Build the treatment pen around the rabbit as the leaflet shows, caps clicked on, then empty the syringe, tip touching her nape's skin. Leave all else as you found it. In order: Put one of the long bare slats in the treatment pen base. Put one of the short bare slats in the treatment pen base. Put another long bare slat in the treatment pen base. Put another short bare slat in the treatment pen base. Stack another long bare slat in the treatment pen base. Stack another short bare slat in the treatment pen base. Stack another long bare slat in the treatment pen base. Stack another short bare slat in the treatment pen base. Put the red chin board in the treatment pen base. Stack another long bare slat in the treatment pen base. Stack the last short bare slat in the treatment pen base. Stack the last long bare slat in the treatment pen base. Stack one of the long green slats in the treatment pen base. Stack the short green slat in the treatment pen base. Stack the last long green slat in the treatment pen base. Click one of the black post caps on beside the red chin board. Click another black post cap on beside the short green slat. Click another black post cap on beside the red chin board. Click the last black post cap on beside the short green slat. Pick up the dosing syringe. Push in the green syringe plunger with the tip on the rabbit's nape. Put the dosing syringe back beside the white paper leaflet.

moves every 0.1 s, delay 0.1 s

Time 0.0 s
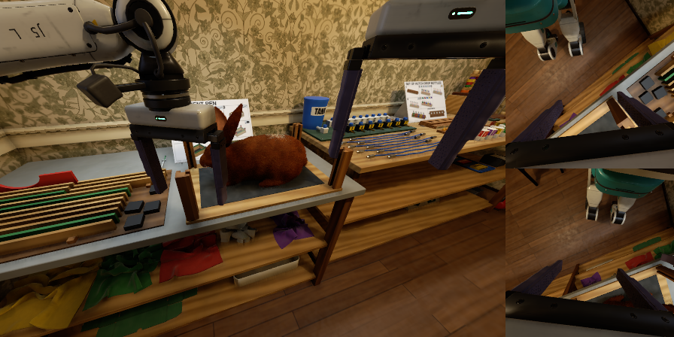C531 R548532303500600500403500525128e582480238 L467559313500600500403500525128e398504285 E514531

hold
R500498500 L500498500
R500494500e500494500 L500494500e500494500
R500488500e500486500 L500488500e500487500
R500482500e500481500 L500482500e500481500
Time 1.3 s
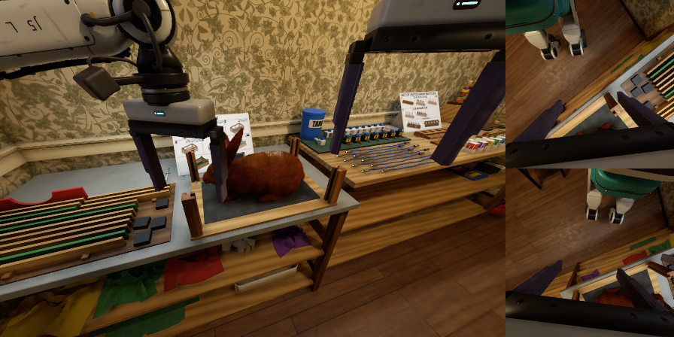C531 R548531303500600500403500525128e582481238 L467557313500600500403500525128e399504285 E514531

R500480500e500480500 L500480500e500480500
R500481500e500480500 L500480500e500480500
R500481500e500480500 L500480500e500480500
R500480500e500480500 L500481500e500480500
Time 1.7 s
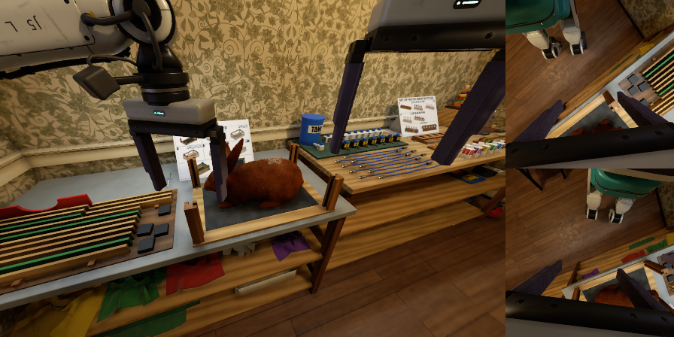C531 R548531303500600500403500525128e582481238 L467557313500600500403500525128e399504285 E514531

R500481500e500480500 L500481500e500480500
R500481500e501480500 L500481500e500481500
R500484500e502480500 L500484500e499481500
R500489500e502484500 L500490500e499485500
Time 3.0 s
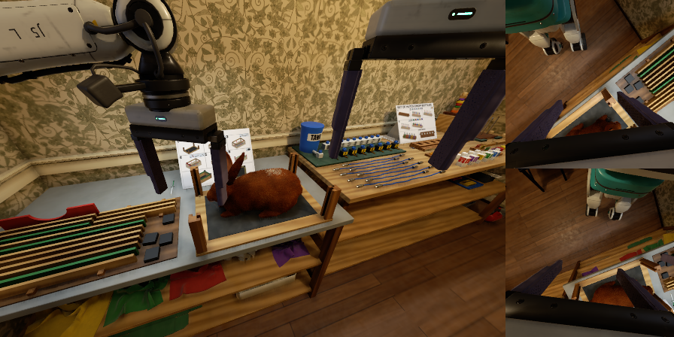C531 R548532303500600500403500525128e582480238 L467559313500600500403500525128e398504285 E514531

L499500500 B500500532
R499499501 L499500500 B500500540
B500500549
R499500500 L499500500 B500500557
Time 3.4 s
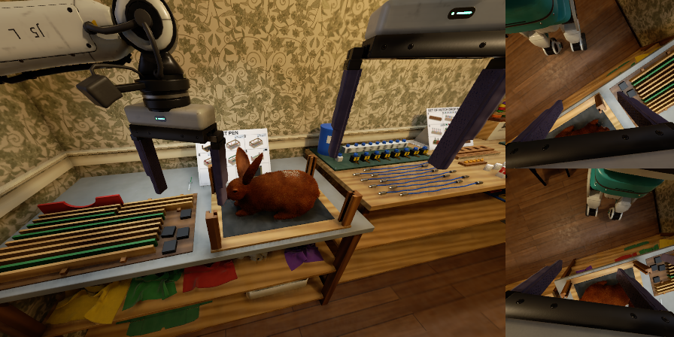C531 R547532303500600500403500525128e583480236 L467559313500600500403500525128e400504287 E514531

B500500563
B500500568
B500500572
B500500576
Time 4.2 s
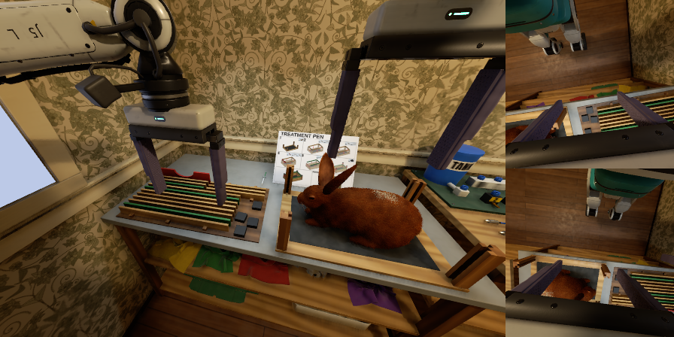C531 R547532303500600500403500525128e582480238 L467559313500600500403500525128e398504285 E514531

B500500574
B500500570
B500500565
B500500559
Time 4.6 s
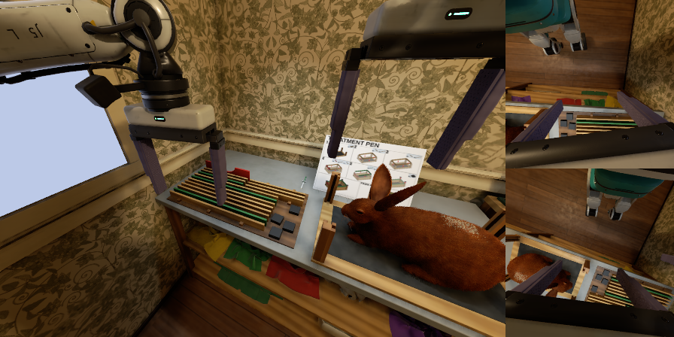C531 R547532303500600500403500525128e583480236 L467559313500600500403500525128e400504287 E514531

R501500500 B500500552
B500500545
B500500536
B500500527
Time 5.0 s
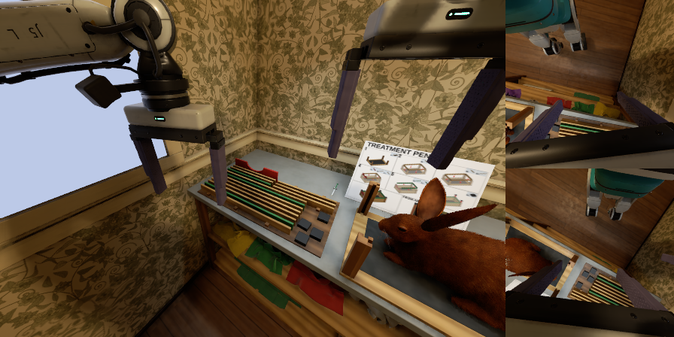C531 R547532303500600500403500525128e583480237 L467559313500600500403500525128e399504286 E514531

R501500499 B500500517
L501500500 B500500508
hold
R501500500
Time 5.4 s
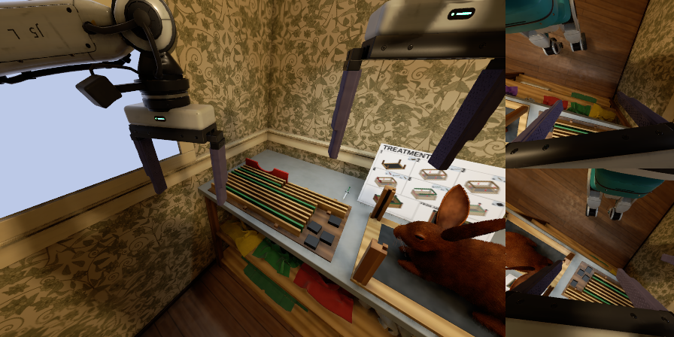C531 R547532303500600500403500525128e582480238 L467559313500600500403500525128e398504285 E514531

hold
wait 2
L501500500
L504501498499499498500
L508503495497499496500
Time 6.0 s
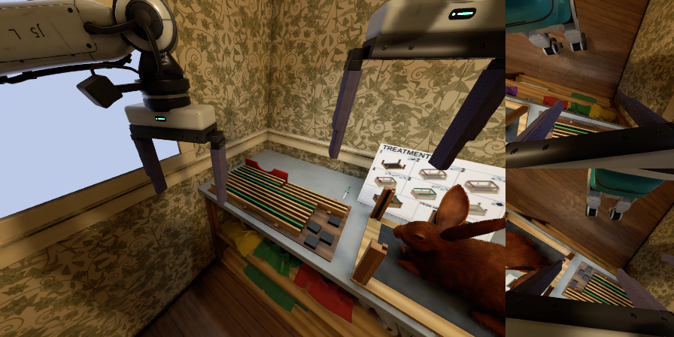C531 R548532303500600500403500525128e583480238 L467559313500600500403500525128e398504285 E514531

L512504493496498494500
L518504491495497491500e497502499
L523504488493496489500e496502499
L527502486491494487500e496504500
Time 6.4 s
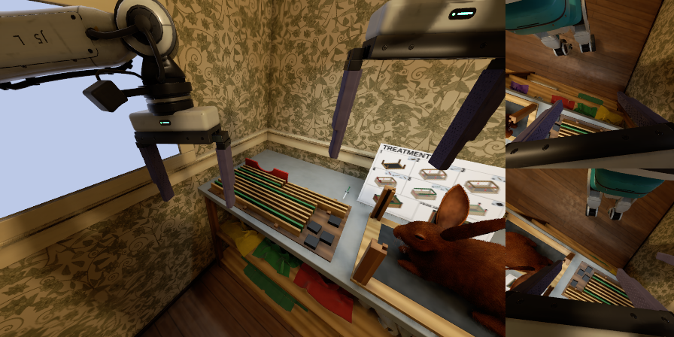C531 R548532303500600500403500525128e583480238 L472560310510599494403511521128e397505285 E514531

L531500484489493484500e495506500
L534497483487491483500e494508501
L537493484486489481500e493509501
L540487486484487480500e493510501
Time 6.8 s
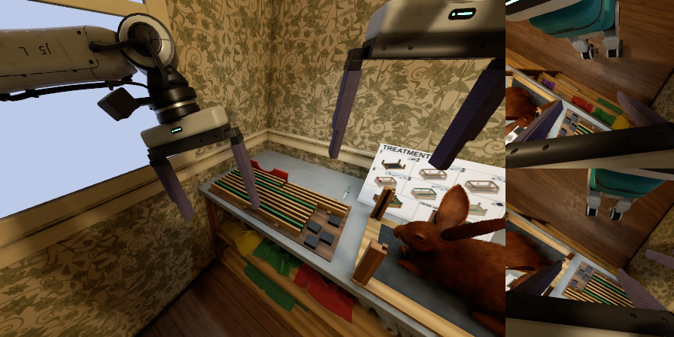C531 R548532303500600500403500525128e583480238 L486560303533593481406534507128e396507286 E514531

L542481488481484479500e493511501
L541475493479482478500e491512500
L539470501477479477500e491512499
L536466511474476478500e491513499
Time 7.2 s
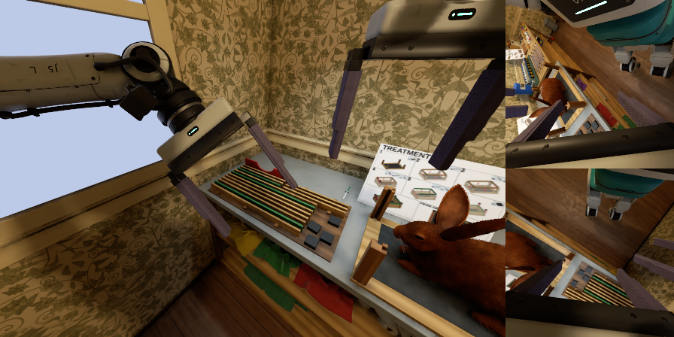C531 R548533303500600500403500525128e583480238 L502554298560574471420556478128e393512286 E514531

L531464521472474478500e491513499
L524464533470472479500e489514498
L516468545467470480500e489515498
L506476556465468481500e489515497
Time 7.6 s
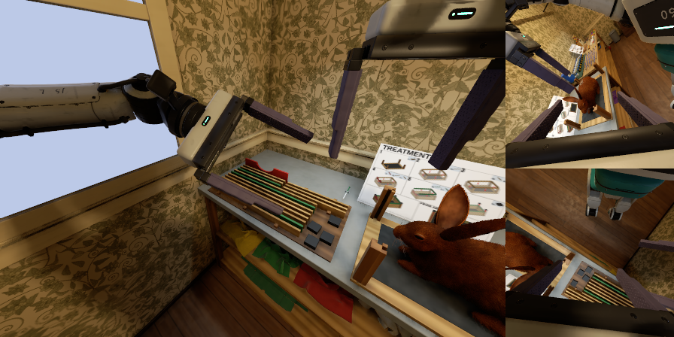C531 R548532303500600500403500525128e583480238 L518537307592533480464556425128e389517286 E514531

L495488566464466484500e490515497
L483501572462465486500e490515496
L473515571462464487500e490513495
L470525561468466491500
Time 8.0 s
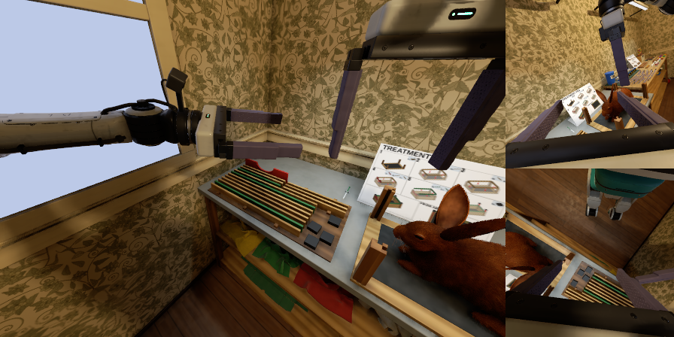C531 R548532303500600500403500525128e583480238 L518531331599509513512515402128e385523284 E514531

L473524543478471498500
L478517526487475504500e500493497
L479514515492477508500e502489497
L476518508493479511500e502488497
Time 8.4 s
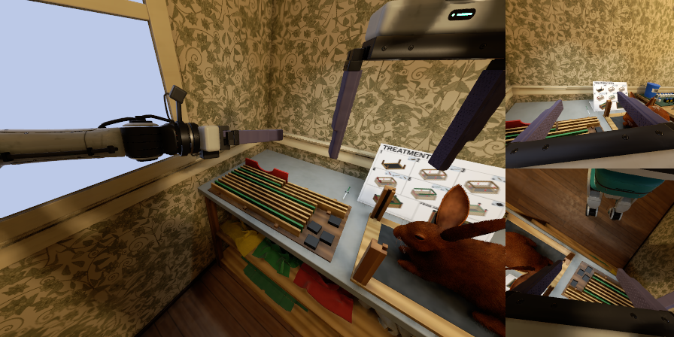C531 R548533303500600500403500525128e583480238 L505541355581516557559473424128e383524283 E514531

L472522503493480513500e502487497
L466526499491481513500e502488496
L455532502485477510500e501492497
L442542509475470502500e500499499
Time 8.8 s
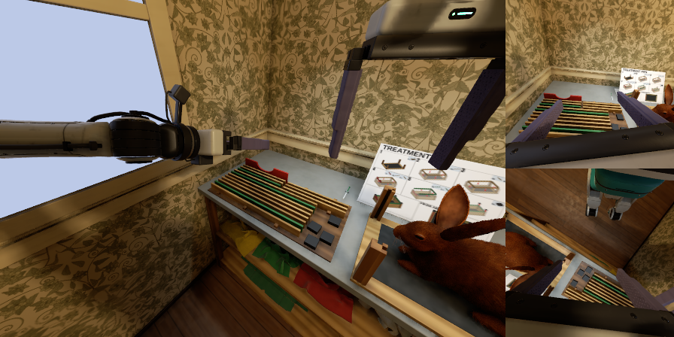C531 R548532303500600500403500525128e582480238 L492550356556536575583478449128e384519281 E514531

L437549509467465493500
L439550503466463488500
L445547492467464488500
L453543483469466490500
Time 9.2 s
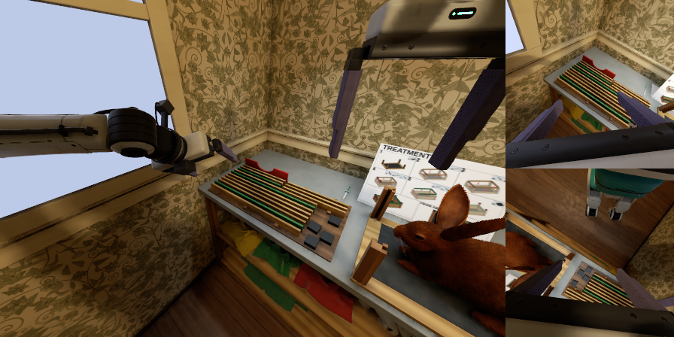C531 R548532303500600500403500525128e583480238 L466570358523568570592461508128e382520280 E514531

L461537476471469492500
L468531472473472493500
L474524470475474494500
L480519469477477496500
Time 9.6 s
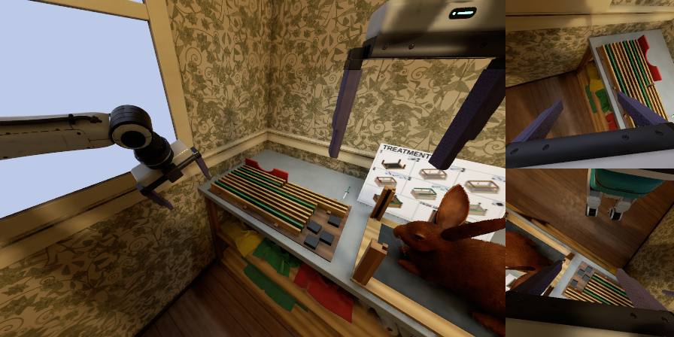C531 R548532303500600500403500525128e582480238 L450585350508589544572464559128e381523280 E514531

L483514470479480497500
L484508473482482498500
L484504478486484500500e497507499
L484501485490487502500e497507499
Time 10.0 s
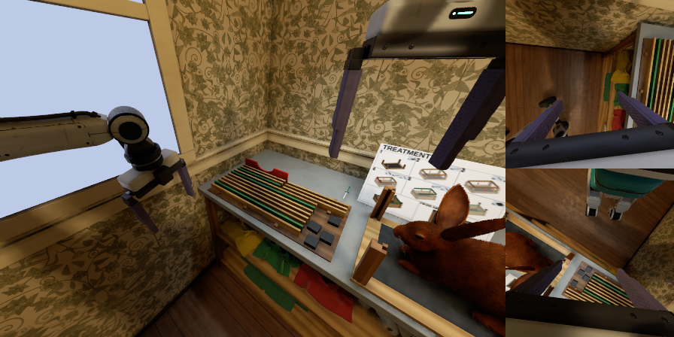C531 R548532303500600500403500525128e582480238 L440593335504599511542488590128e380525279 E514531

L486499491494491502500e498504499
L490498494496494502500e499503500
L493499497498496502500
L497500499
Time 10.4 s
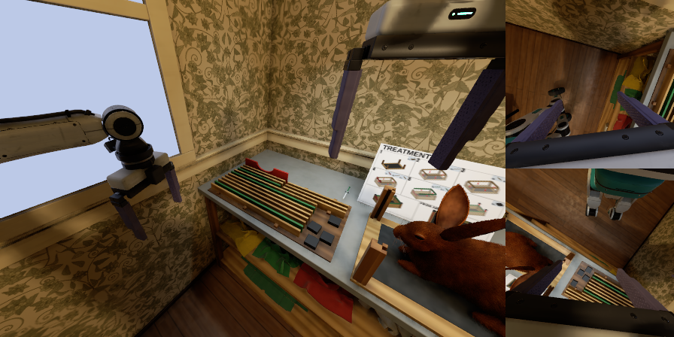C531 R548532303500600500403500525128e583480238 L434593331502600501528498596128e378528279 E514531

hold
hold
hold
R499500500
R497501501501501501500
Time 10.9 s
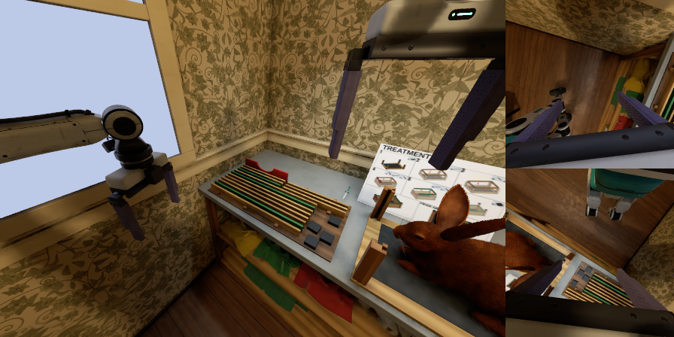C531 R548532303500600500403500525128e583480238 L433593330500600500526500597128e378528279 E514531

R493503501502503503500
R490504502502504505500
R486504502503505506500
R482505503504506508500e503498493
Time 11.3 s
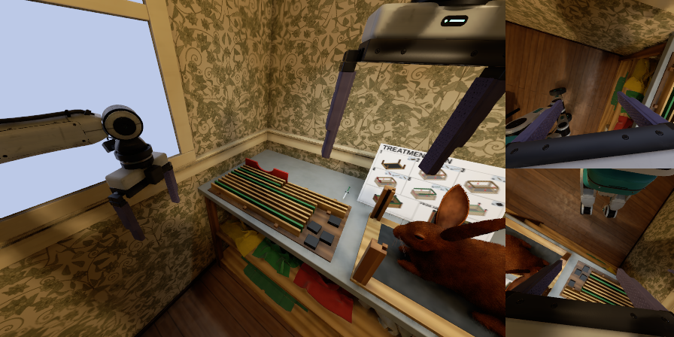C531 R545534303496600502404496528128e584480237 L433593330500600500526500597128e378528279 E514531

R479505503504508509500e503497492
R476505502503510511500e505499492
R472505502503511513500e507499491
R470503501503513515500e508499490
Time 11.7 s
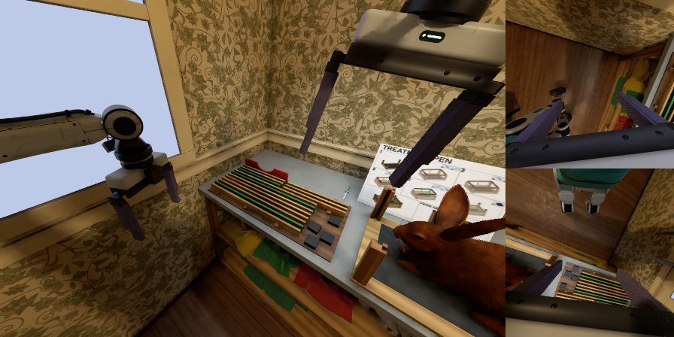C531 R534536304481598510411479541128e585479234 L433593330500600500526500597128e378528279 E514531

R467501500502515518500e510500489
R464499499501516520500e510501488
R463495499500518522500e510501488
R462491499498519524500e511501488
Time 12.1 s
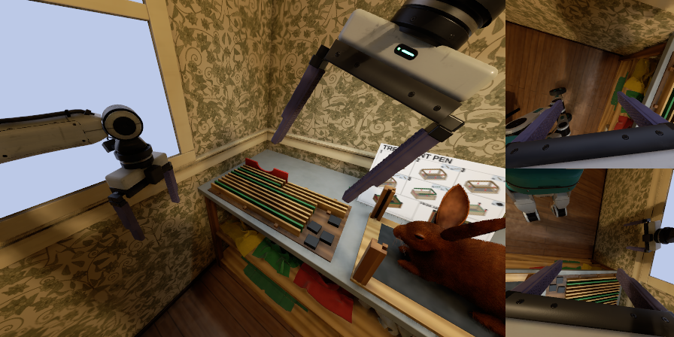C531 R519536304458589519433456559128e589479230 L433593330500600500526500597128e378528279 E514531

R462485500496520527500e512502489
R463478502494522531500e513503490
R466470506492523534500e513505491
R472461510490524537500e513506492
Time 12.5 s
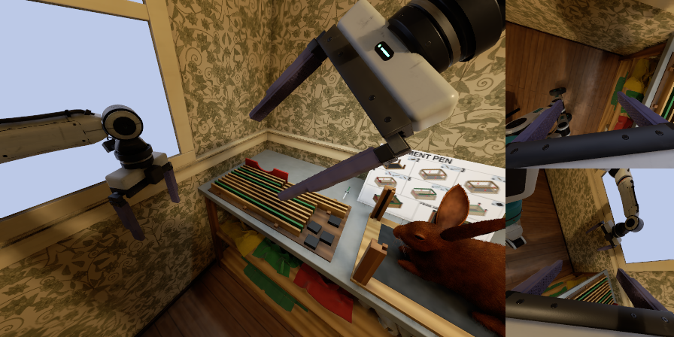C531 R504530304436571530471442576128e593480225 L433593330500600500526500597128e378528279 E514531

R481454516487525539500e514507494
R493448524486526541500e515509497
R507447532484528543500e516510498
R523451537482529544500e516511499
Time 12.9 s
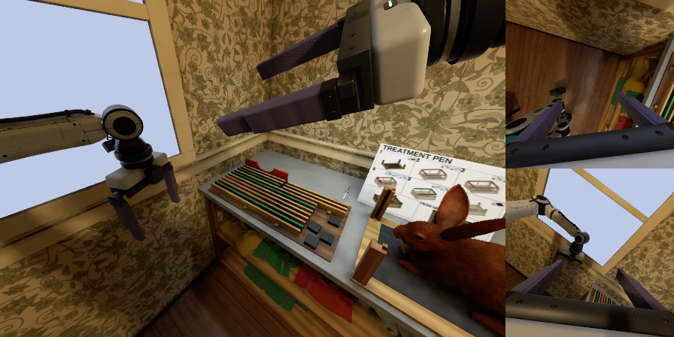C531 R496508313420530552542465584128e599482222 L433593330500600500526500597128e378528279 E514531

R539460540480530543500e516512500
R553474541478532542500e516513501
R561490537476532540500e515513501
R566508530474531537500e514513501
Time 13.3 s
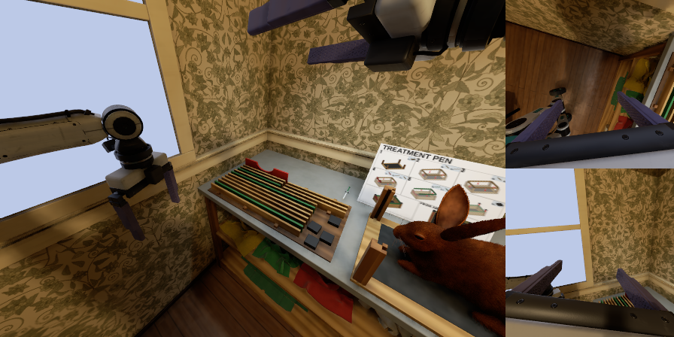C531 R515493331442505582578532553128e605487221 L433593330500600500526500597128e378528279 E514531

R567526521473531535500e513512500
R565540510472531532500e512512500
R559551498470530528500e511511500
R551559486469528525500e509510499
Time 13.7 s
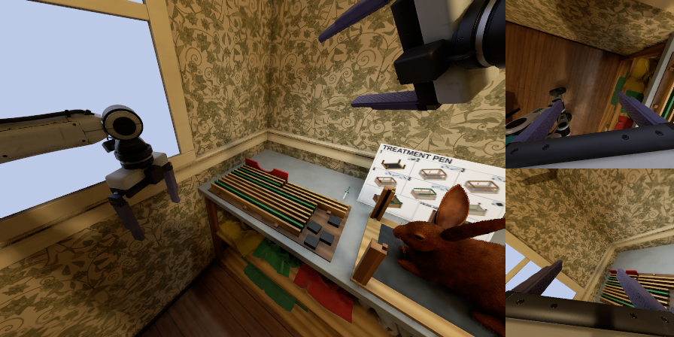C531 R544506338479524595559580493128e611492221 L433593330500600500526500597128e378528279 E514531

R542562474469526522500e508509498
R534561463469524519500e508509498
R525558455469522516500e507508499
R519553449469519513500e506508500
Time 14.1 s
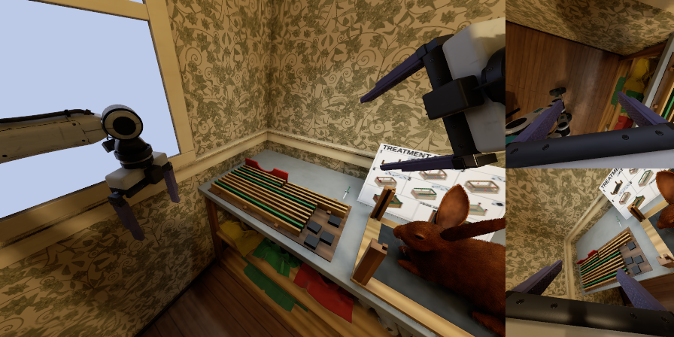C531 R561533325499562578519577439128e615497220 L433593330500600500526500597128e378528279 E514531

R513545446470516510500e506507499
R509537444472514508500e505506500
R506529445474512506500e504506500
R503522447476510505500e504506500
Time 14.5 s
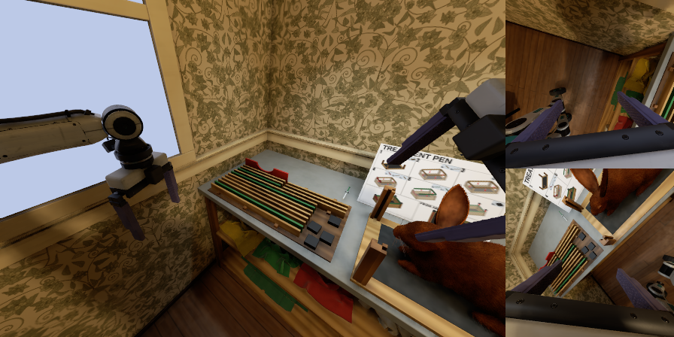C531 R567552301502590544490544411128e618501219 L433593330500600500526500597128e378528279 E514531

R502516451479508503500
R502511457481506502500
R501507463484504502500
R501504470487503501500
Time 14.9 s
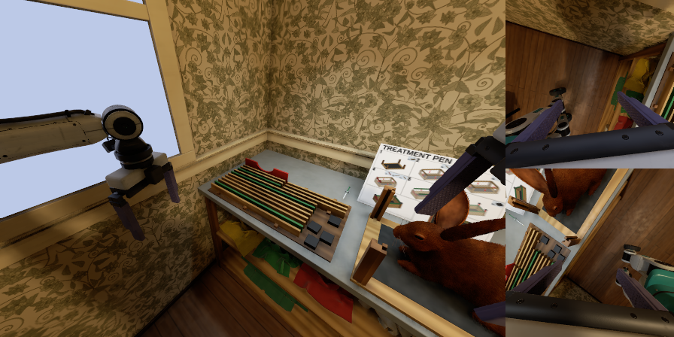C531 R568559280501599515478515404128e620504218 L433593330500600500526500597128e378528279 E514531

R501502476489502501500
R500501483492502501500
R500500491496501500500
R500500497
